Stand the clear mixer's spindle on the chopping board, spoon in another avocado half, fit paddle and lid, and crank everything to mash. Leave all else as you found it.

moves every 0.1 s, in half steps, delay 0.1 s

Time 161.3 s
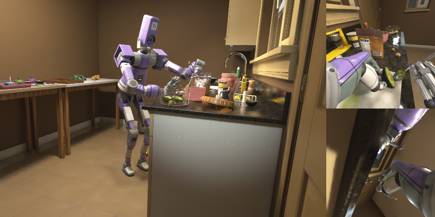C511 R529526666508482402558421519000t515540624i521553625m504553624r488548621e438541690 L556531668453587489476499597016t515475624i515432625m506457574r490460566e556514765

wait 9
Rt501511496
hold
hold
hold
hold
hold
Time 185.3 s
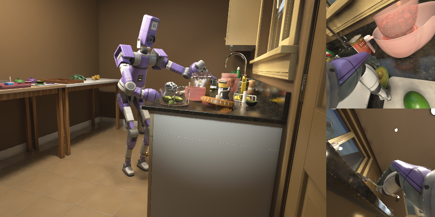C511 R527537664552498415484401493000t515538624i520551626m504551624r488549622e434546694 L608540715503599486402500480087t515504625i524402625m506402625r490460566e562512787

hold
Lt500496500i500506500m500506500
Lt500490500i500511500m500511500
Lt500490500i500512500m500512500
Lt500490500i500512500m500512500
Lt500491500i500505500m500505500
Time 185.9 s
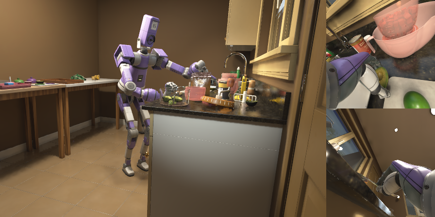C511 R527537664552498415484401493000t515538624i520551626m504551624r488549622e434546694 L608540715503599486402500479070t515496625i524412625m506411625r490460566e562512787

Lt500501500i500505500m500505500
Ri500493498 Lt500499500i500501500m500501500r500500499
Lr500500498
Lt501500500i500504500m500505500r499500500
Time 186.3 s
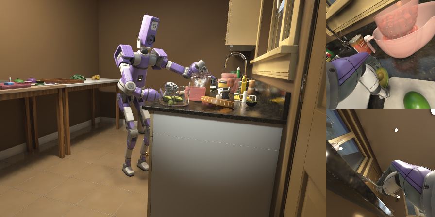C511 R527537664552498415484401493000t515538624i521551626m504551624r488549622e434546694 L608540715503599486402500479068t515498624i524415625m506414626r490460566e562512787

Lr500500501
hold
Lt500496500i500501500m500501499r501500500
Lr500500498
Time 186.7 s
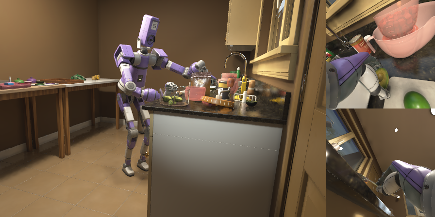C511 R527537664552498415484401493000t515538624i521551626m504551624r488549622e434546694 L608540715503599486402500479068t515499624i524417625m506415626r490460566e562512787

L500496500t500494500i500503500m500504500r500500499
L500490500t500493500
L500484500r500500501
L497480501t500495501i500501500m500501500
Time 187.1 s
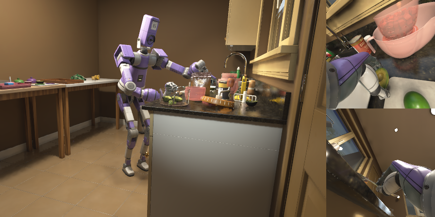C511 R527537664552498415484401493000t515538624i521551626m504551624r488549622e434546694 L608539715503599486402500480067t515498624i524417625m506416626r490460565e562512787

L494476499i499502500r500500499
L491470499t500496500i500501500r500500501
L491468499t500495500m500502499r500500499
L491470499
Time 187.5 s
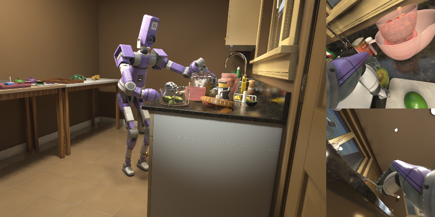C511 R527537664552498415484402493000t515538624i521551626m504551624r488549622e434546694 L607534715503599486402500480067t515497624i524416625m506415626r490460565e563510786

L493480500r500500498
L496490500
hold
hold
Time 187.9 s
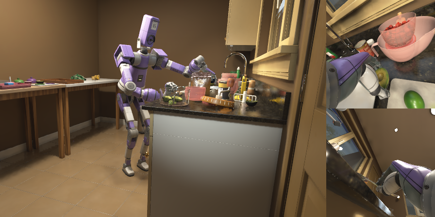C511 R527537664552498415484402493000t515538624i521551626m504551624r488549622e434546694 L605530715503599486402500480067t515497624i524416625m506415625r490460564e563509785

hold
L493492489500508500500
L482484476500518500500
L472480465500528500500
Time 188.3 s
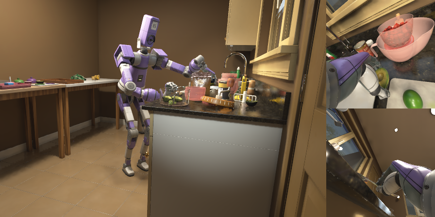C511 R527537664552498415484401493000t515538624i521551626m504551624r488549622e434546694 L604529713502599486401500483067t514497624i524416625m506415625r490460564e563509785

L467478458499532502500e502490492
L464480454499536502500
L465484452499536502500
L465488449497536501500
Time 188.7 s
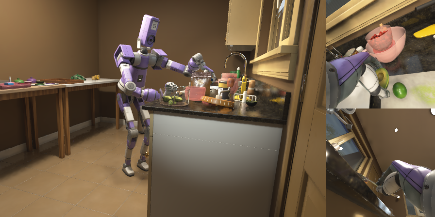C511 R527537664552498415484402493000t515538624i521551626m504551624r488549622e434546694 L597525704498599486400499507067t514497624i524416625m506415625r490460564e563507782

L465492452497534501500
L465496449498534499500
L466500450500534500500
L467500449499534502500
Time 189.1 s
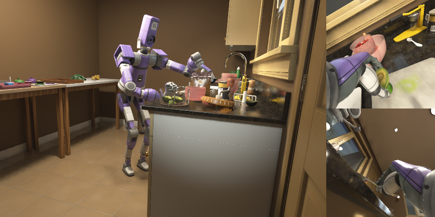C511 R527537664552498415484402493000t515538624i521551626m504551624r488549622e434546694 L590523694495599486405500531067t514497624i524416625m506415625r490460564e563507778

L466500450497534501500
L466500450497534501500
L464500451499536502500
L463500453500534500500e494494475
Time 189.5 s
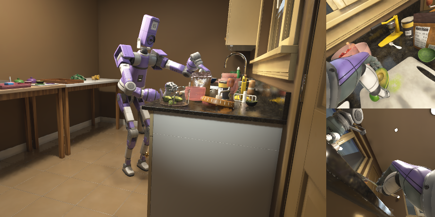C511 R527537664552498415484402493000t515538624i521551626m504551624r488549622e434546694 L583524684491599487414499551067t514497624i524416625m506415625r490460564e561507772

L460502453498536499500e494494478
L459502460497532501500
L458504464497532501500
L458506469499530502500
